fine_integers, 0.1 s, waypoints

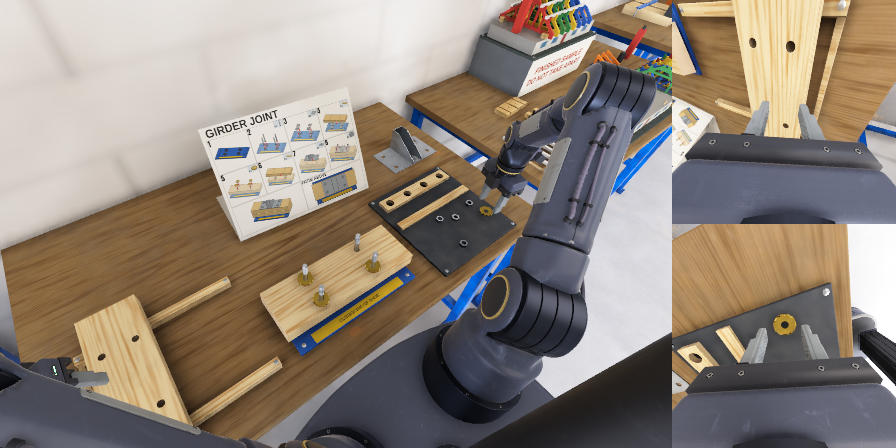R 340 -605 42, 0 0 -100, -97 24 0, 49. L 430 407 98, 12 -42 -90, 5 91 -42, 42. Base. Camera 43 192 760, 51 -41 -76, -59 -80 3
34002,-60463,4184,-19333,24717,-4,4884,43024,40713,9825,386,29448,-6505,4197,0,0,0

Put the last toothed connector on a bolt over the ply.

34025,-60444,3170,-19331,24718,-2,4884,43033,40772,9796,409,29454,-6603,4191,-18,16,-3
